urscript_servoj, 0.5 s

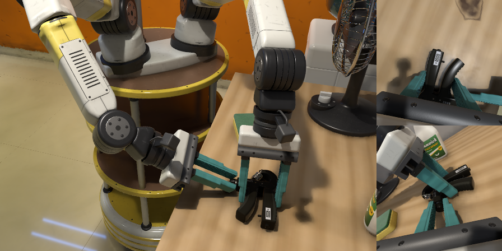R joints 38 53 29 92 50 41 -104, 733 -133 25, 41 78 -48, 74 -59 -32, 20. L joints -15 62 9 52 -14 55 -13, 799 -101 21, 20 -16 -97, -61 -79 1, 60. Camera 1170 -463 551, -72 38 -58, 46 89 1
servoj([0.6673, 0.9205, 0.5128, 1.5977, 0.8667, 0.7085, -1.8136]) # right
rq_move(210) # right
servoj([-0.2601, 1.0831, 0.1581, 0.9073, -0.2406, 0.9674, -0.2329]) # left
rq_move(116) # left

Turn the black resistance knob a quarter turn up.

servoj([0.8207, 0.9212, 0.7464, 1.7911, 0.9572, 0.3546, -2.2797]) # right
rq_move(255) # right
servoj([-0.2622, 1.0808, 0.1552, 0.9126, -0.2422, 0.9625, -0.2274]) # left
rq_move(138) # left
